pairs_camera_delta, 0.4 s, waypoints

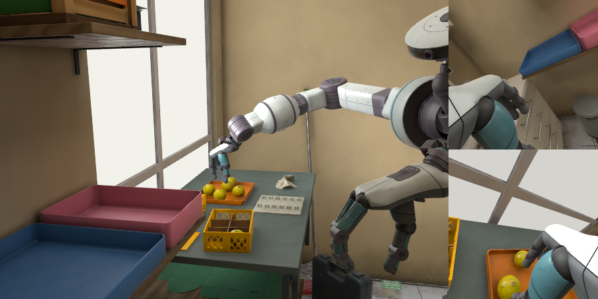R -19 117 1786, 2 98 22, -61 -16 78, 32, tips 21 21 153, 22 94 155, 9 54 93. L 227 172 659, -18 97 15, 97 15 21, 59, tips 21 -18 154, 34 -97 155, 9 -98 155. Base. Camera 574, -2 -98 -19

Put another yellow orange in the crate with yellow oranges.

R: position x=+0 y=+20 z=+12 rotation rx=+0.6 ry=-0.3 rz=+0.9 grip=+1 thumb thumb_x=+1 thumb_y=+0 thumb_z=+0 index index_x=+0 index_y=+0 index_z=+0 middle middle_x=+0 middle_y=+0 middle_z=+0 | L: position x=-1 y=+0 z=+0 grip=+1 thumb thumb_x=+0 thumb_y=+0 thumb_z=+0 index index_x=+0 index_y=-1 index_z=+0 | base forward=+0 left=+0 turn_left=+0.0
